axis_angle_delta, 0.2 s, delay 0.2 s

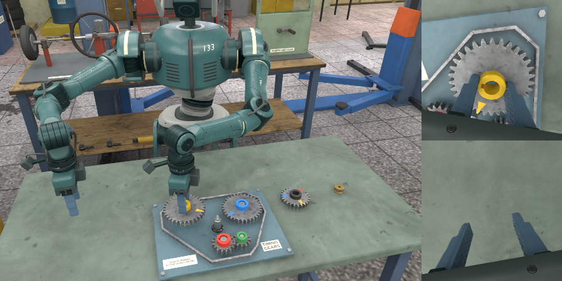R 563 -316 961, 1 0 -100, -97 -23 -1, 56. L 545 -27 928, 0 1 -100, -98 18 0, 36. Base. Camera 1269 22 1572, -85 3 -52, 4 100 -1

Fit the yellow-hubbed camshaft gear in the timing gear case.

right position: 0.0 0.0 0.1
left position: -0.4 -0.2 0.0; rotation: -0.60 -0.74 -0.29 0.1; gripper: 0.0
base: 0.0 0.0 0.0
